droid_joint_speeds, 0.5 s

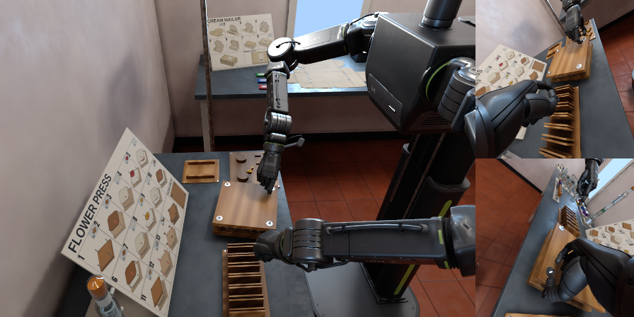R joints 69 32 -108 107 45 -34 26, 405 5 58, 0 0 -100, 37 93 0, 17, tips 14 18 91, 14 60 91, 5 37 62, -8 33 54, -18 32 49. L joints 90 74 -121 102 115 -30 -51, 454 310 123, 0 0 -100, -54 84 0, 0, tips 28 -66 79, 24 -93 101, 4 -33 54, -8 -32 50, -18 -31 46. Torso joints 763. Base. Camera 564 719 736, -6 -79 -61, -100 7 0

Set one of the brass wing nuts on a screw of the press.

[0.09, 0.02, 0.01, 0.08, 0.06, -0.05, 0.01, 0.78, 0.000, 0.000, 0.000, 0.000, 0.000, 0.000, 0.000, 0.000, 0.000, -0.002, 0.003, 0.003, -0.001, 0.001, 0.002, 0.00, 0.00, 0.00, 0.00, 0.00, 0.00, 0.00, 1.00, 0.000, 0.000, 0.000, 0.000, 0.000, 0.000, 0.000, 0.000, 0.000, 0.000, 0.000, 0.000, 0.000, 0.000, 0.000, 0.000, 0.000, 0.000, 0.000]
